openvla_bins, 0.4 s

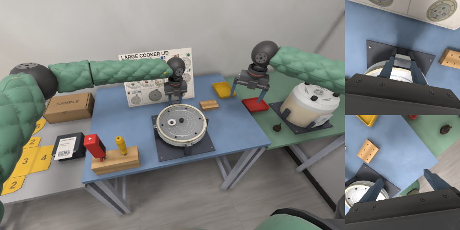R 337 -85 732, 0 67 74, 93 27 -25, 110. L 15 -72 856, 1 67 74, 98 -16 14, 43. Base. Head -10 48. Camera 691, 0 -67 -74

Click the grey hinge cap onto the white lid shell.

128 128 128 128 128 128 254 128 130 127 128 128 128 135 128 128 128 128 128
